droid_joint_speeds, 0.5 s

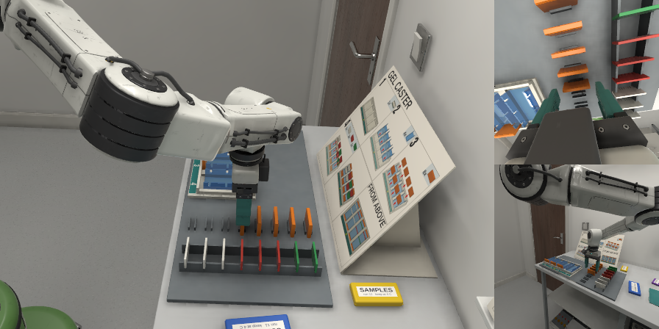R joints 57 84 -115 108 -105 68 -124, 709 -24 65, 0 0 -100, -1 -100 0, 70. Torso joints 557. Base. Camera 686 -802 707, 3 82 -57, 100 0 5

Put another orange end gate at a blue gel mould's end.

[-0.01, -0.04, -0.04, -0.05, -0.04, -0.04, -0.01, 0.48, 0.000, 0.000, 0.000, 0.000]
